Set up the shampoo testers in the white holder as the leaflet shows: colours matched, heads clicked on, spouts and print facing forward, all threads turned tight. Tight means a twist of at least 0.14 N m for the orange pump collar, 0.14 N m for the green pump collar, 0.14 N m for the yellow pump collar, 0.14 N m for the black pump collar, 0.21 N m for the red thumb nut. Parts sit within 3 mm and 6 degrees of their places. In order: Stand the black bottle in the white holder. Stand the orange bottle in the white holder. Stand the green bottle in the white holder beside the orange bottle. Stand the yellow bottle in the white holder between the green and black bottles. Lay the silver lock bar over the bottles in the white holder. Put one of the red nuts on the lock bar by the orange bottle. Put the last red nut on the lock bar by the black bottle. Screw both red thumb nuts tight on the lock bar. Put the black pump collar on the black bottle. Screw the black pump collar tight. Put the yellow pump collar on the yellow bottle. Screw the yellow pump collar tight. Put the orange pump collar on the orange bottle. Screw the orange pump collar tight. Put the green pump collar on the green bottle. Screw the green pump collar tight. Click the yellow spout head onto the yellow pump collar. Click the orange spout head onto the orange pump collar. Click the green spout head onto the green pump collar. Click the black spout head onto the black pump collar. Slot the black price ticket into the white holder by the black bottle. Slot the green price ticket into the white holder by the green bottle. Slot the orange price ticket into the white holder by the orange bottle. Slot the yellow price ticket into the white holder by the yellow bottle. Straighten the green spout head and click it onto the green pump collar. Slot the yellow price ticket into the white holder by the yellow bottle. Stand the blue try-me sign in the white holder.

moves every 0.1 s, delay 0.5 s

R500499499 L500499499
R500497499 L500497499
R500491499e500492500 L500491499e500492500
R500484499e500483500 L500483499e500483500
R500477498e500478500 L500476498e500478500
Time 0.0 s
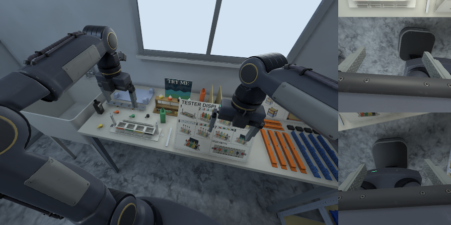C544 R550591319500600500595500470110e579535246 L451585353500600500595500470110e431536278 E518544

R500474498e500479500 L500474498e500479501
R500473499e500479500 L501474499e500479501
R500477499e500479500 L500478499e500479501
R500479499e500479500 L500479499e500479500
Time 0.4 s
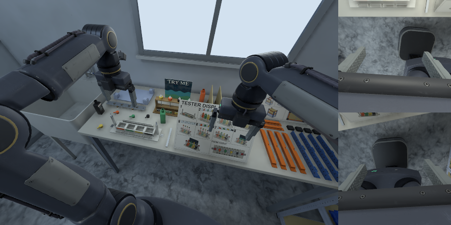C544 R550590319500600500595500470110e578535246 L451584353500600500595500470110e431536278 E518544

R500479498e500479500 L500479498e500479500
R500479498e500479500 L501478498e500479500
R501479498e500479500 L500479499e500479500
R501483499e500479500 L500483499e500479500
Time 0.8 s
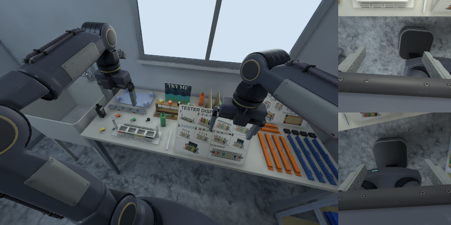C544 R550589319500600500595500470110e578535246 L451583353500600500595500470110e431536278 E518544

R500490499e500483500 L500490499e500483499
hold
hold
hold
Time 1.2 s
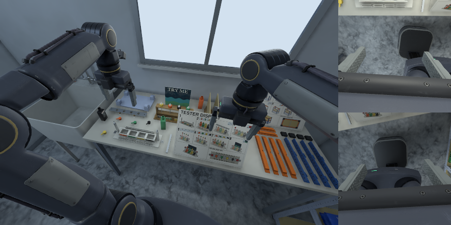C544 R550589319500600500595500470110e578535246 L451583353500600500595500470110e431536278 E518544

L500498498
hold
E490502
E465506
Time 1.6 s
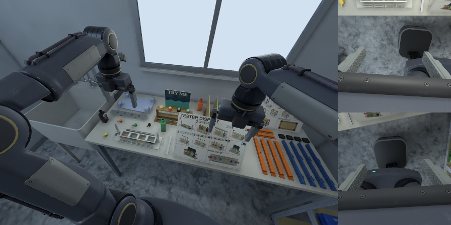C544 R550591319500600500595500470110e578535246 L451585353500600500595500470110e431536278 E518544

E432512
E400518
E379522
E377522
E393519
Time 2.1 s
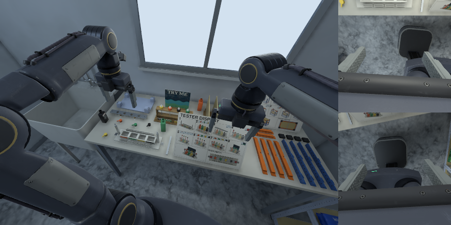C544 R548591320500600500596500471110e578535247 L448585352500600500596500471110e430536276 E517544

E426514
hold
hold
hold
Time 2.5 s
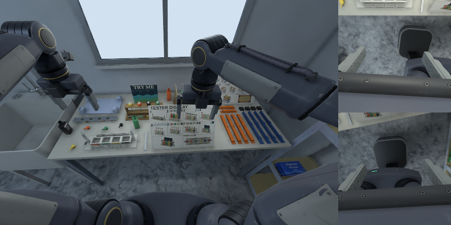C548 R509590333500600500599500512110e565533278 L405584323500600500599500511110e418535246 E494549

hold
hold
hold
hold
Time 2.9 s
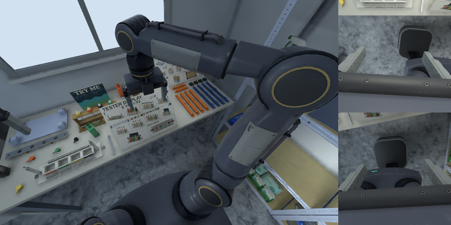C552 R478588332500600500591500542110e548532297 L381582290500600500591500542110e418534221 E476552

B504500505
B513499519
B525499536
B536499551
B544500563
B545500566
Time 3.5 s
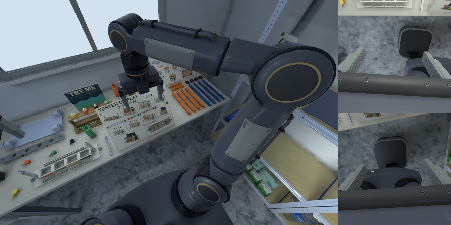C552 R477588331500600500590500543110e547532298 L381582289500600500590500543110e418533221 E475552

B544500564
B539500557
B530499544
B518499527
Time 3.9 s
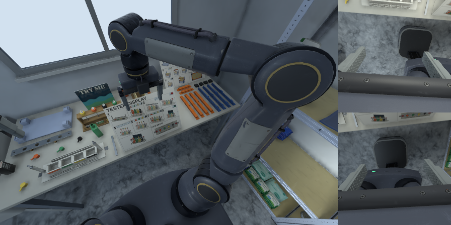C552 R476588332500600500590500543110e547532298 L381582289500600500590500543110e417533220 E475552

hold
B502500502
B502500501
B503500504
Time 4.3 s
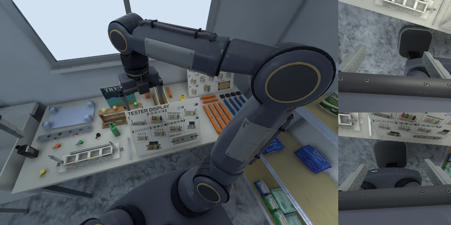C552 R477589331500600500590500543110e546532298 L381583288500600500590500543110e418533220 E475552

B504500505
B505500507
B506500508
B506499510
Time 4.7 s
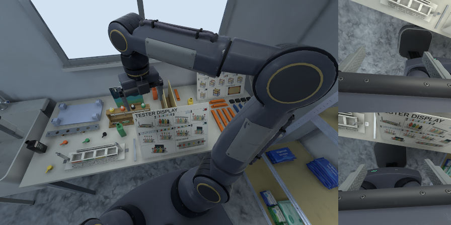C552 R477588331500600500590500543110e547532298 L381582288500600500590500543110e418533221 E475552

B507499511
B508499512
B509500513
B510500514
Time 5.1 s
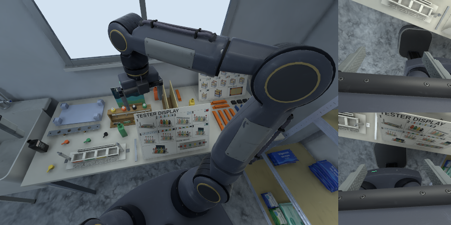C552 R477588332500600500590500543110e547532298 L381582289500600500590500543110e418533220 E475552

B510500515
B511499516
B511499516
B511499515
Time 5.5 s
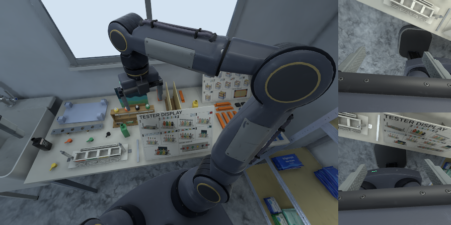C552 R477588332500600500590500543110e546532298 L381582289500600500590500543110e418534221 E475552

B511500515
B511500516
B511500516
B511499516
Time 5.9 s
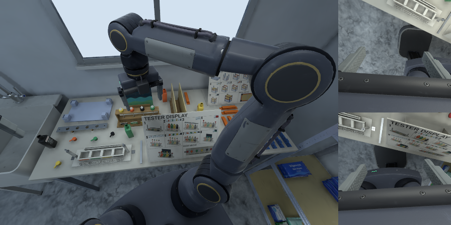C552 R477588332500600500590500543110e547532298 L381582289500600500590500543110e418533221 E475552

B510499515
B510499515
B509500513
B509500512
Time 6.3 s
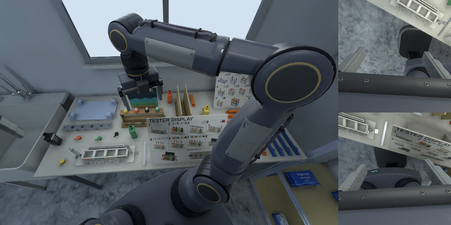C552 R477588331500600500590500543110e547532298 L381582289500600500590500543110e418534221 E475552

B508500511
B507499511
B506499510
B506500508
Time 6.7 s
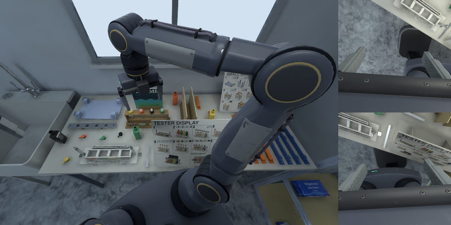C552 R477588331500600500590500543110e547532298 L381582289500600500590500543110e418533220 E475552

B505500506
B503500505
B502500504
hold
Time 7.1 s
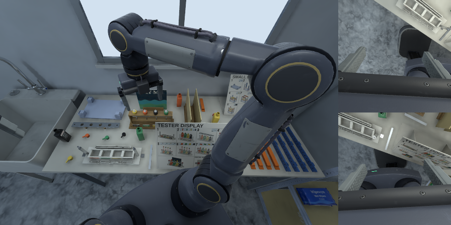C552 R477588331500600500590500543110e547532298 L381582289500600500590500543110e418533220 E475552

hold
B501500501
B502500503
B503499504
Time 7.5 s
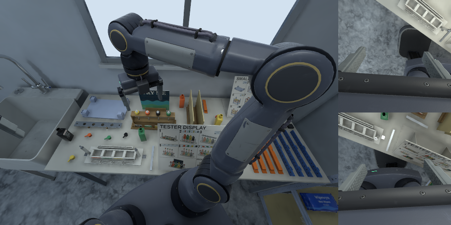C552 R477588331500600500590500543110e547532297 L381583289500600500590500543110e418533220 E475552

B504499505
B505500506
B505500507
B505500508
